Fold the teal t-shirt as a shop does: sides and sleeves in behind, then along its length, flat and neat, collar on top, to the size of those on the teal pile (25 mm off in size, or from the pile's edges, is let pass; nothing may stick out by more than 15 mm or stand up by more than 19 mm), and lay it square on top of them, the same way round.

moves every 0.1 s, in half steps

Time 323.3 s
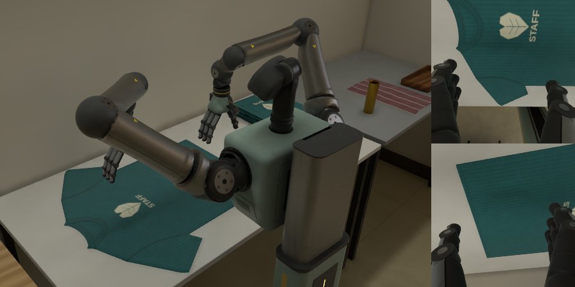C531 R511706613500600499424500435126t500425645i523574647m500574647r477574647e582620636 L435711558501600500576500565126t500576645i523426647m500426647r477426647e437627484

R502498498 L502498498
R502500498
hold
Re497496505 L502500500e497494505
Re494492507 Le492490507
Re494490509 Le492488507
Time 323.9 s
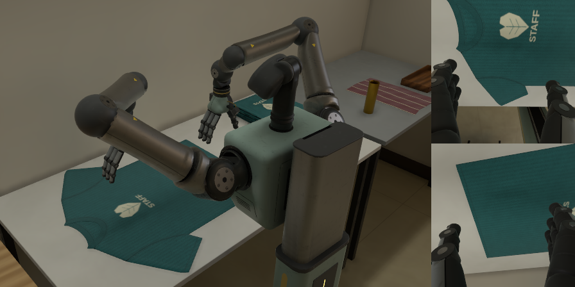C531 R511706613500600499424500435126t500425645i523574647m500574647r477574647e581619637 L435711558501600500576500565126t500576645i523426647m500426647r477426647e437626484

Re492490509 Le492488507
R502500500e492486509 Le491486506
Re490484510 Le491482506
Re489484512 Le490480508
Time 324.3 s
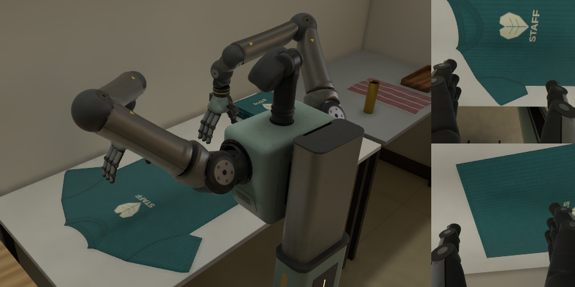C531 R511706613500600499424500435126t500425645i523574647m500574647r477574647e580616639 L435711558501600500576500565126t500576645i523426647m500426647r477426647e435622485

Re487482512 Le488480510
Re487480514 Le488478510
Re485480513 L504498501e488476510
Re485480513 Le487476512
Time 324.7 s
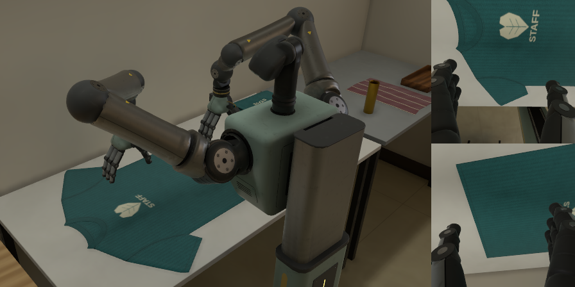C531 R511706613500600499424500435126t500425645i523574647m500574647r477574647e577611641 L435711558501600500576500565126t500576645i523426647m500426647r477426647e432617487

Re485480513 Le487476512
Re485480511 Le487476512
Re485482511 Le489476512
Re485482511 Le489476512
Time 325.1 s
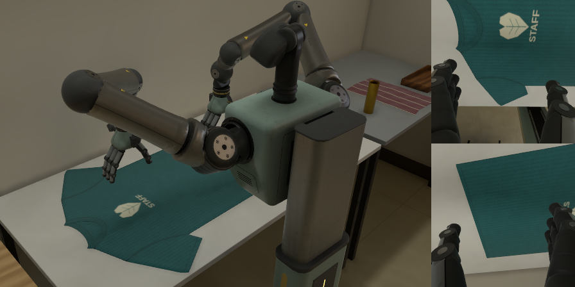C531 R511706613500600499424500435126t500425645i523574647m500574647r477574647e574607644 L435711558501600500576500565126t500576645i523426647m500426647r477426647e430612489

R504500501e483482511 Le489478514
Re483482511 Le489476514
Re484482509 L504498501e489476514
Re484484509 Le488476516
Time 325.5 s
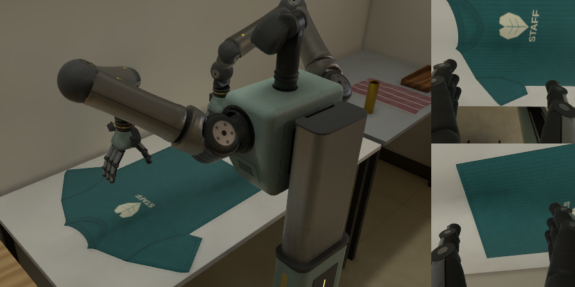C531 R511706613500600499424500435126t500425645i523574647m500574647r477574647e571603646 L435711558500600500576500565126t500576645i523426647m500426647r477426647e427607491

Re484484509 L504496501e491476514
Re484484509 Le491478514
Re484484507 Le489480514
Re484484507 Le490476516
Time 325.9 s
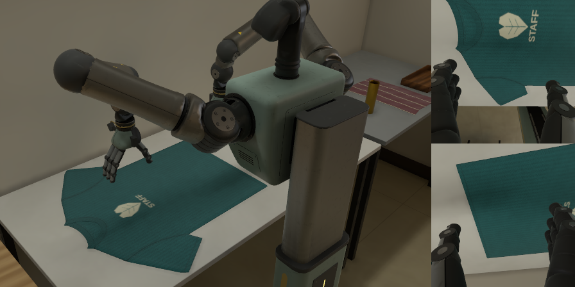C531 R511706613500600499424500435126t500425645i523574647m500574647r477574647e567599647 L435711558500600499576500565126t500576645i523426647m500426647r477426647e425602494

Re486486507 Le493478515
Re489490506 Le491484512
R502496500e491492504 Le494490509
Re493494503 L502496500502500500500e497490505
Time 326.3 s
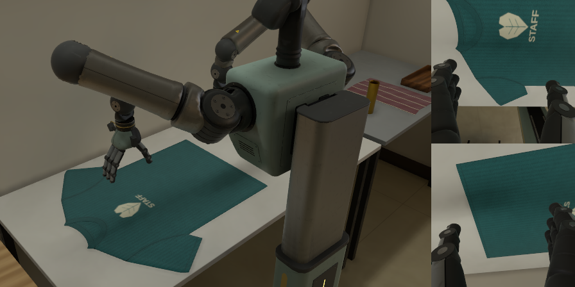C531 R511706613500600499424500435126t500425645i523574647m500574647r477574647e565596648 L435711558500600499576500565126t500576645i523426647m500426647r477426647e424598497

Le499492506
R504496499 L504496499
hold
hold
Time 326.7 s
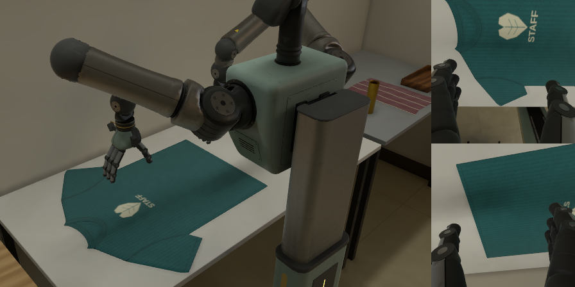C531 R511706613500600499424500435126t500425645i523574647m500574647r477574647e564595649 L435711558500600500576500565126t500576645i523426647m500426647r477426647e424597497

hold
R509496516500494498500
R517494534499488494500
R522492543500486492500
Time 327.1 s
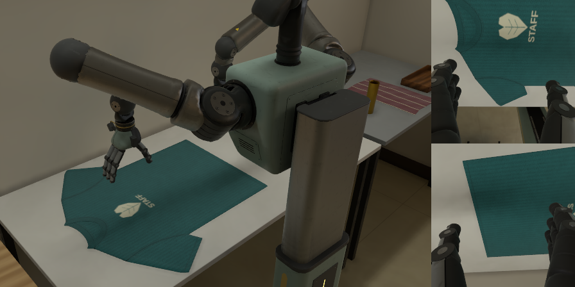C531 R513706618503600499428502431126t500425645i523574647m500574647r477574647e566595649 L435711558500600500576500565126t500576645i523426647m500426647r477426647e424597497

R523490546500486492500
R526490552500484492500
R527490555500482490500
R529490559498480489500e513488499
